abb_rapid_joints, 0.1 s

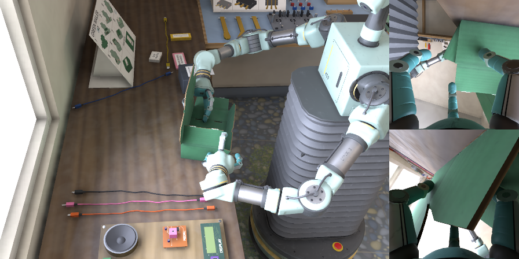R joints 53 37 -57 86 -88 63 9, 559 -55 853, 12 87 -48, -99 8 -10, 80, tips 0 -48 146, 41 23 147, -41 24 147. L joints 56 44 -59 71 -72 100 5, 495 162 886, -24 -93 -28, 82 -3 -58, 92, tips 0 57 146, 46 -27 146, -43 -30 146. Torso joints 305. Base. Camera 692 1113 1892, -7 -72 -69, -100 7 3
T_ROB_R: MoveAbsJ [53.2,36.9,-57.4,85.8,-88.4,62.8,8.7], vmax, fine, tool0;
T_ROB_R: g_MoveTo 79.5;
T_ROB_R: Set_thumb [0.0,-48.2,146.2];
T_ROB_R: Set_index [41.1,23.3,147.0];
T_ROB_R: Set_middle [-41.3,24.2,146.8];
T_ROB_L: MoveAbsJ [55.5,44.0,-59.2,70.6,-71.6,100.1,4.7], vmax, fine, tool0;
T_ROB_L: g_MoveTo 92.2;
T_ROB_L: Set_thumb [0.0,56.7,146.5];
T_ROB_L: Set_index [46.4,-27.0,146.3];
T_ROB_L: Set_middle [-42.5,-29.7,146.3];
Set_torso [304.8];
Set_base [0.0,0.0,0.0];

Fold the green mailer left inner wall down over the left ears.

T_ROB_R: MoveAbsJ [51.9,36.5,-57.5,84.9,-87.9,62.8,7.1], vmax, fine, tool0;
T_ROB_R: g_MoveTo 103.7;
T_ROB_R: Set_thumb [0.0,-43.2,145.8];
T_ROB_R: Set_index [79.1,40.3,138.0];
T_ROB_R: Set_middle [-41.5,24.4,146.9];
T_ROB_L: MoveAbsJ [55.8,43.7,-59.4,70.3,-71.6,100.3,5.0], vmax, fine, tool0;
T_ROB_L: g_MoveTo 96.7;
T_ROB_L: Set_thumb [0.0,56.1,147.0];
T_ROB_L: Set_index [46.5,-27.5,146.3];
T_ROB_L: Set_middle [-53.9,-27.8,146.4];
Set_base [0.0,-0.1,0.0];
